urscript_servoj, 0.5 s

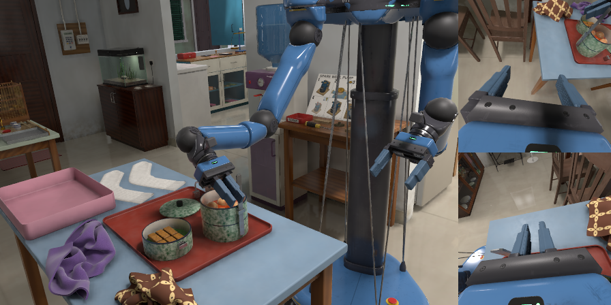R joints 17 36 66 57 -93 102, 687 -207 165, 31 78 -54, 93 -37 0, 20. L joints 4 -7 136 27 -84 153, 492 142 199, 67 -41 -62, -52 -85 0, 94. Torso joints 645. Base. Camera 1466 227 598, -82 -47 -33, -47 88 -6
servoj([0.2975, 0.6323, 1.1445, 0.9914, -1.6149, 1.7847]) # right
rq_move(200) # right
servoj([0.0694, -0.1204, 2.3743, 0.4775, -1.4611, 2.6752]) # left
rq_move(0) # left
set_torso([0.645])
set_base([0.000, 0.000, 0.0000])

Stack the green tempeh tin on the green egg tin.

servoj([0.3029, 0.6330, 1.1389, 0.9945, -1.6159, 1.7798]) # right
servoj([0.0564, -0.1195, 2.3765, 0.4660, -1.4600, 2.6834]) # left
set_base([0.000, -0.050, -0.0016])
